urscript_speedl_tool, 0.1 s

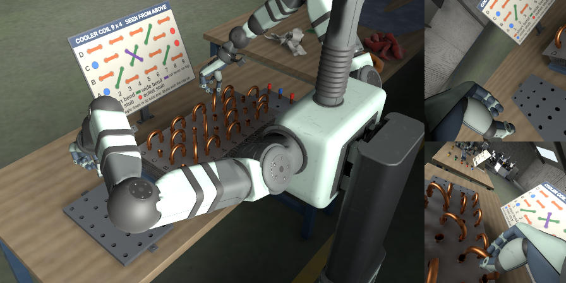R -8 764 1206, 1 98 -19, -100 0 -5, 7, tips 12 15 106, 16 35 98, 4 35 95, -8 28 56. L -302 725 798, 0 100 -1, 75 -1 -67, 18, tips 13 -4 104, 16 -35 98, 4 -35 94, -8 -27 57. Base. Camera 1838, 0 63 78, 100 0 0

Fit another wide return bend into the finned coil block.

speedl(in_tool([-0.003, -0.004, 0.008, 0.00, 0.00, 0.00]), a=5) # right
rq_move(255) # right
set_thumb([0.000, 0.000, 0.000]) # right
set_index([0.000, 0.000, 0.000]) # right
set_middle([0.000, 0.000, 0.000]) # right
set_ring([0.000, 0.000, 0.000]) # right
speedl(in_tool([0.000, 0.000, 0.000, 0.00, 0.00, 0.00]), a=5) # left
rq_move(199) # left
set_thumb([0.000, 0.000, 0.000]) # left
set_index([0.000, 0.000, 0.000]) # left
set_middle([0.000, 0.000, 0.000]) # left
set_ring([0.000, 0.000, 0.000]) # left
set_base([0.000, 0.000, 0.00])
